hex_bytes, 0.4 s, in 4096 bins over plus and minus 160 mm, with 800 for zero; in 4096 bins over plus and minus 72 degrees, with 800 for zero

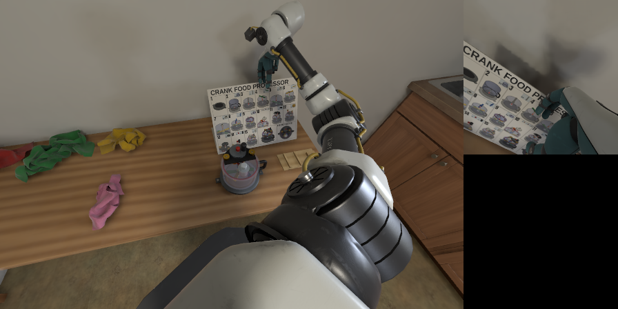R 129 377 639, 5 97 -23, -18 23 96, 46, tips 15 16 125, 24 77 125, 7 77 125, -10 40 66, -21 40 59. Base. Head -43 53. Camera 690, 0 80 60, 100 0 0

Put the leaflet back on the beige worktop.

8057A58198008008008578008008008008008008008008008008008008067F280E800800800800800
